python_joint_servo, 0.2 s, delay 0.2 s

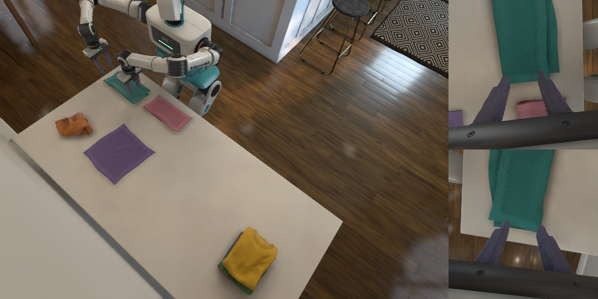R joints 107 66 -100 117 -75 89 -39, 380 -271 897, -6 11 -99, 100 -1 -6, 50. L joints 117 7 -111 98 -60 64 -10, 376 -54 893, -5 -13 -99, -100 0 5, 51. Torso joints 281. Base. Camera 944 901 2128, -42 -23 -88, -61 79 9
right.servo_j([1.863, 1.157, -1.749, 2.044, -1.313, 1.548, -0.682])
right.gripper.move(0.050)
left.servo_j([2.039, 0.121, -1.934, 1.707, -1.046, 1.124, -0.175])
left.gripper.move(0.051)
torso.move(0.281)
base.move(0.000, 0.000, 0.000)

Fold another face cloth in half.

right.servo_j([1.861, 1.156, -1.750, 2.044, -1.314, 1.547, -0.682])
left.servo_j([2.049, 0.233, -1.999, 1.955, -1.176, 0.899, -0.053])
left.gripper.move(0.000)
